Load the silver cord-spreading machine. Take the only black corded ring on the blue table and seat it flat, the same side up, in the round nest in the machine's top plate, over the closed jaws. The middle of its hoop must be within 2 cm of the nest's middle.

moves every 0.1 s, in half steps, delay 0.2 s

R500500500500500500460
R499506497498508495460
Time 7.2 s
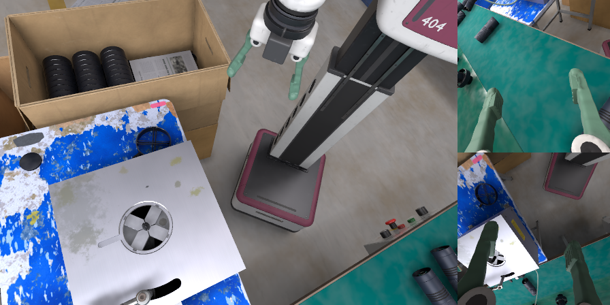C564 R529595332500600500595500468100e511493364 L644643222422562498515523596100e680588281

R494516493494518487460
R486530491489532479500
R478544490487548472500
R474550490486556469460
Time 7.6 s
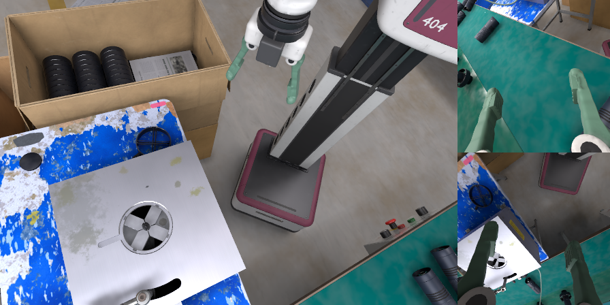C564 R528598330507600497591492459099e507497366 L645643221421562498515522596100e680588281

R472550494485558471460
R472548496485560473460
R469546497484560475460
R466546500482560474461
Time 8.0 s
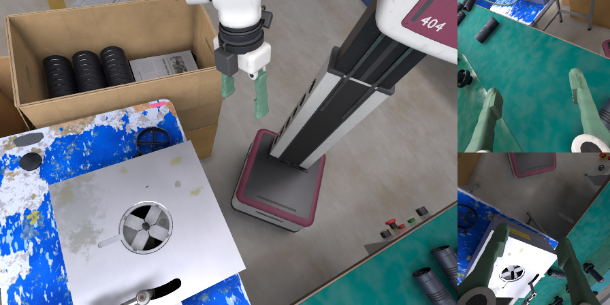C564 R522609328525595479561468428068e495516381 L644643222422562498516522596100e680588281

R463544503481560476500
R462542505483560476500
R463542507483562476500
R462542509483562478500
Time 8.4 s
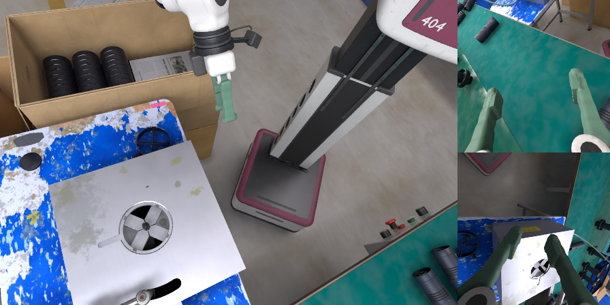C564 R514619329528585455516449415032e494537401 L644643222422562498516523596100e680588281

R462540511483562478500
R463540514483562476500
R462542515485560477500
R460542515484560479500
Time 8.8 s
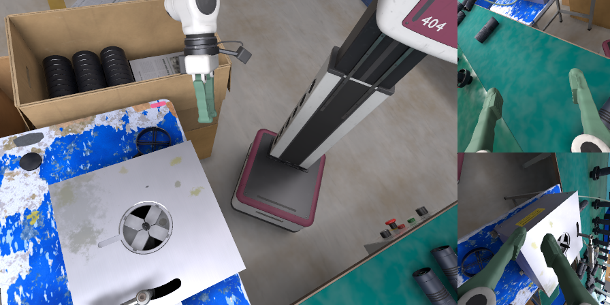C564 R506628331515573433467440427024e504557418 L644643222422562498516522596100e680588281

R458542514484562479500
R460542515483562476500
R462544515483562478500
R462544515484562479500
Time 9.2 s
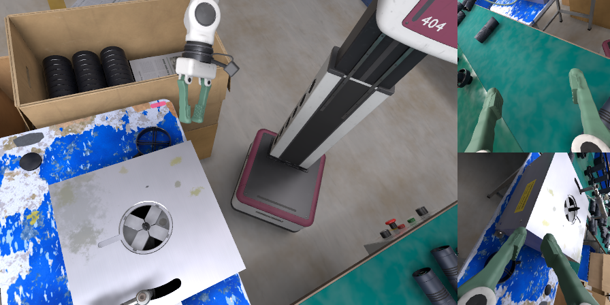C564 R497637334493563423429443459024e519574426 L644643222422562498516523596100e680588281

R463544514483562478500
R465548512483562478500
R468550511484562479500
R475546510488554480500
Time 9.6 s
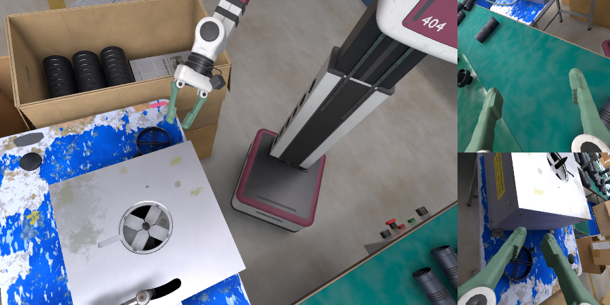C564 R489647337467556424411455505024e534589425 L644643222422562498516523596100e680588281

R480540507492544482500e543542465
R485538505494536483500
R487540501496534481500
R482548497497542473500
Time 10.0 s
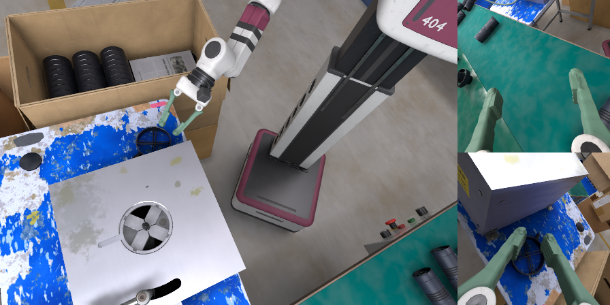C564 R484657338449556435414471542024e546600418 L644643222422562498515523596100e680588281

R481558493501550464500
R490556486504544461500
R499546480505534464500
R505532482504522472500
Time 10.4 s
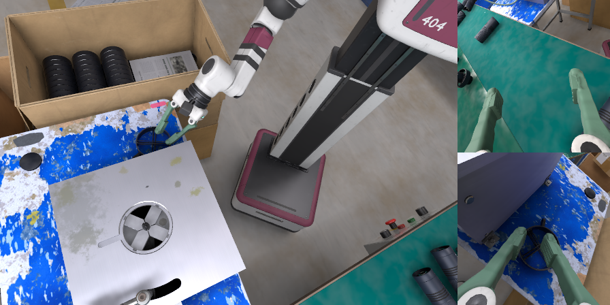C564 R480668337444568452428489569024e548607408 L644643222422562498515523596100e679588281

R505520487503514480500
R502508494
R501502498501502496500
hold
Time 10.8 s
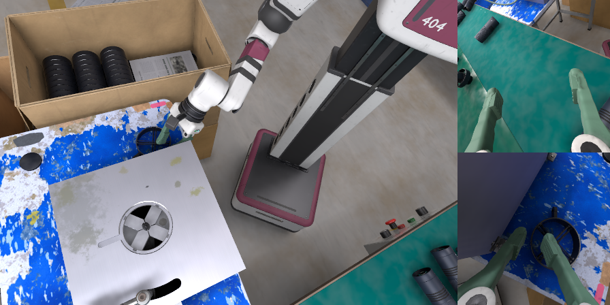C564 R481675334452579462438500579024e545611399 L644643222422562498515522596100e679588281

hold
R493514497
R486530492
R488540493
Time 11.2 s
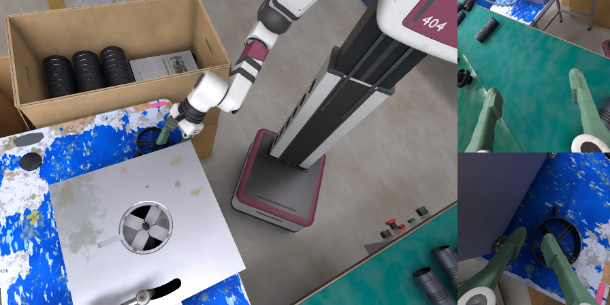C564 R481675334452580463438500579024e545611398 L644643222422562498516523596100e679588281

R491540496500500500476
R496534499
R500524500
R502512501
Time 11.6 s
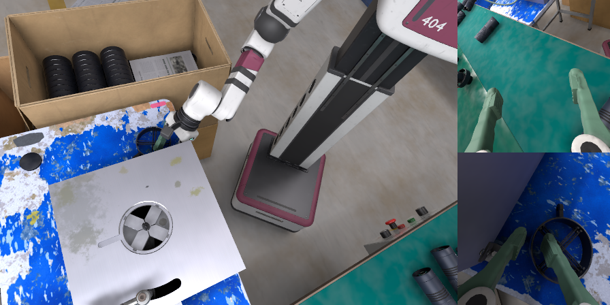C564 R478684332452580463438500579024e543613393 L644643221422562498516522596100e679588281

hold
hold
hold
hold
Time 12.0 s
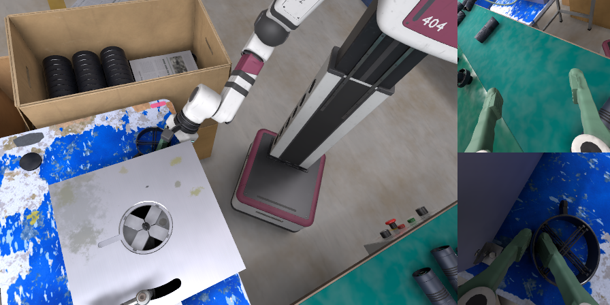C564 R478686332452579462438500579005e543613391 L644643222422562498515523596100e679588281

hold
hold
R500498500
R500488500
R499476502
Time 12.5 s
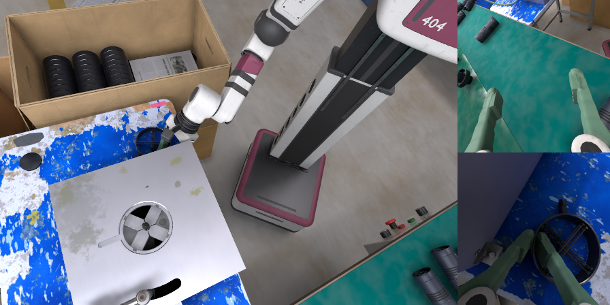C564 R478686332452580462438500579002e543613391 L644643222422562498515522596100e679588281

R500458500
R500444500
R500444500
R500454500
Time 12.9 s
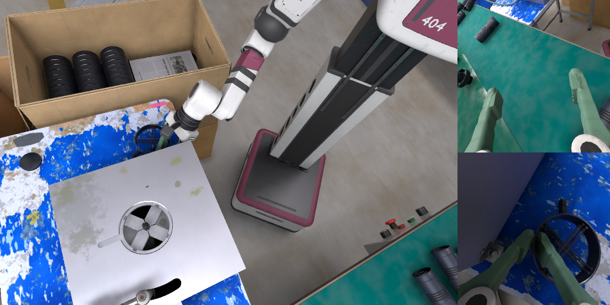C564 R479681332452580463439500579002e543612394 L644643222422562498516522596100e679588281

R498474499
hold
hold
hold
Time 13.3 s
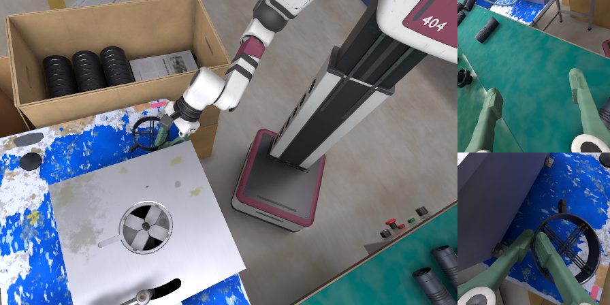C564 R479671332452580463438500579002e542610399 L644643222422562498516523596100e679588281

R501476498
R500450496
R500424489500504500500
R501404481500506500500
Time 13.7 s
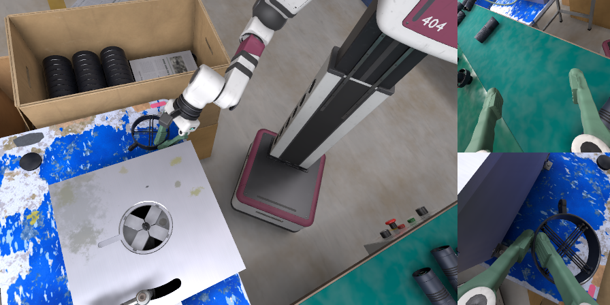C564 R478667332452580463438500579002e541610399 L644643222422562498516522596100e679588281

R501398470500506500500
R499402457500508500500
R500408444500512500500
R500416434500514500500
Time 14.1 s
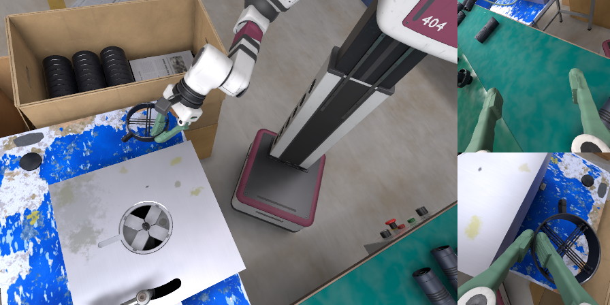C564 R479647327451579464442501581002e536607401 L644643222422562498516523596100e679588281

R500426423500514500500
R501438413500516500500
R500452404500518500500
R503464398499518502500
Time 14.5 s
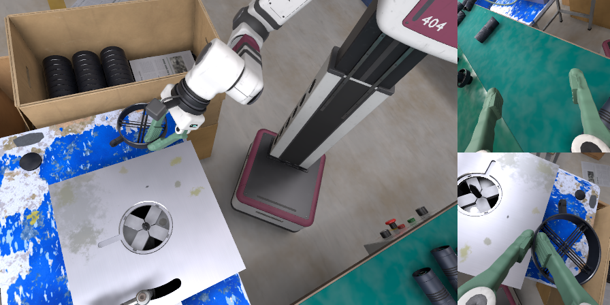C564 R479629312447579469450501587002e529610384 L644643222422562498515523596100e679588281

R503480396499518502500
R503492396497518501500
R504504399497516501500
R503516407497516501500
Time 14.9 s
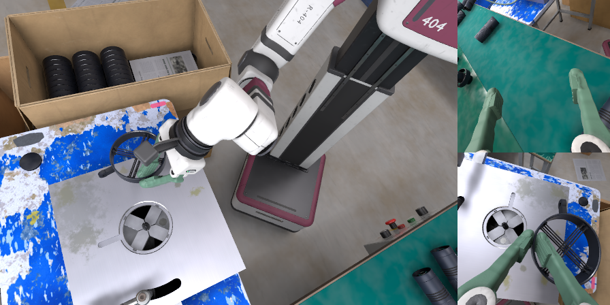C564 R479623290444579477463501593002e532610354 L644643221422562498515523596100e679588281

R502526417497514501500
R501534430497512501500
R501536447497508501500
R501536464497506501500
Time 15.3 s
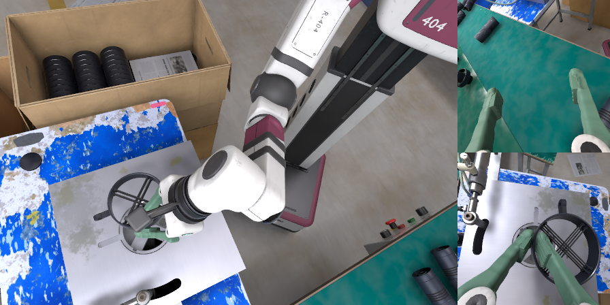C564 R480627270441579484475501597002e536603333 L644643221422562498515523596100e679588281

R502530479
R500522489498502499500
R499512497
hold
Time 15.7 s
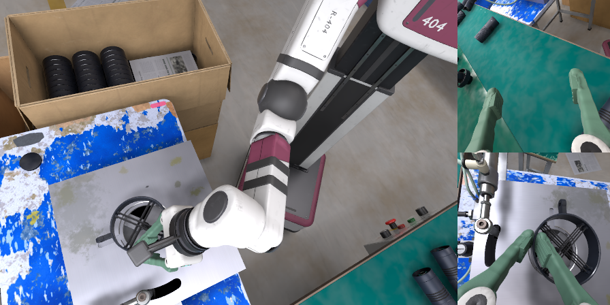C564 R480634262440579486479502598002e539598325 L644643221422562498515522596100e679588281

R499502502
hold
R499500502
R503502508500498500500
R508504512501494498500
